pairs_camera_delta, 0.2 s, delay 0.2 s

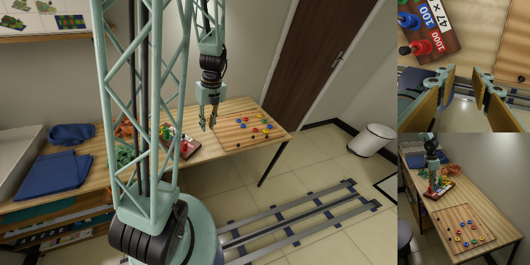R 46 -36 787, -3 72 70, 94 -23 27, 34. Base. Head -108 44. Camera 727, 0 -72 -69

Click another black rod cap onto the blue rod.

position x=+108 y=+18 z=+44 rotation rx=-0.2 ry=+1.9 rz=+0.0
